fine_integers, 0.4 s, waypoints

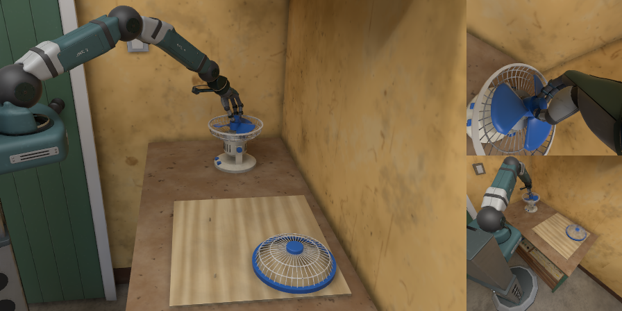R 793 136 199, 16 -23 -96, 86 51 2, 22, tips 14 29 124, 23 65 125, 6 66 123. Base. Camera -32 -1189 777, 47 77 -43, 85 -52 1
79330,13571,19874,14347,24959,-1761,2166,1432,2871,12373,2345,6513,12473,587,6561,12284,0,0,0

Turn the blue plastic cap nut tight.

79387,13262,19271,22973,22648,1460,648,1781,4720,11789,2242,5815,12286,596,5936,12121,-6,0,2
